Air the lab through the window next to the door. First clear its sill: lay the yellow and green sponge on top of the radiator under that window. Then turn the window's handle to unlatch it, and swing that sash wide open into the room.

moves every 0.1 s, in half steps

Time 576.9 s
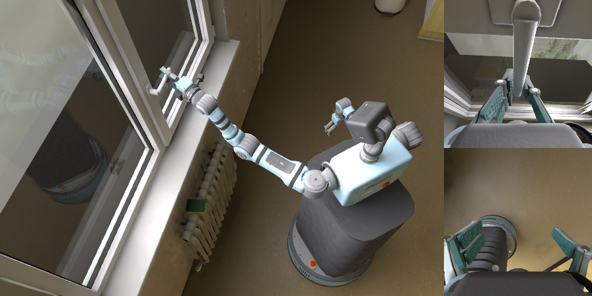C561 R611978531505600502590495544120e635914476 L414797496428500569497400496018e491842434

L557488479500488504500
L572492478497486504500
L583492479499484503500
L592492484503480501500
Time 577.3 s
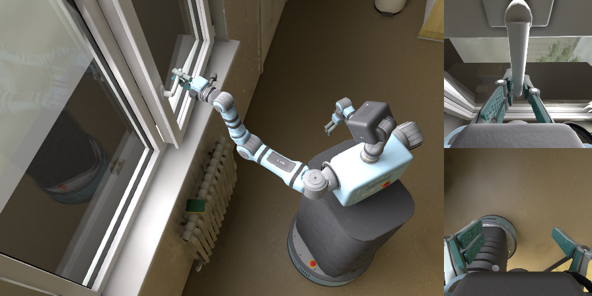C561 R612978531505600502590495543120e635914476 L428797492420501561500400501016e493851439

L596492487504478500500
L597492493504478500500
L598492497504480500500
L602492499504480500500
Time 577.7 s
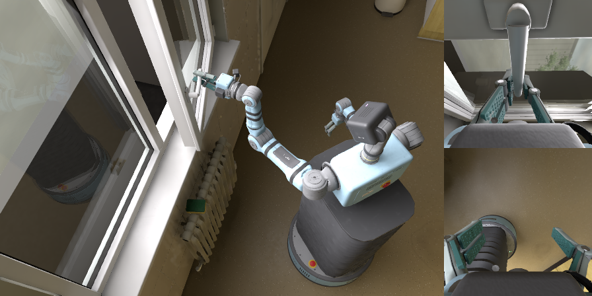C561 R611978531505600502590495544120e635914476 L449797490411500546500400501016e507855452

L597492504504482500500
L588494506504484500500
L570494506504488500500
R499498498 L549494505504492500500
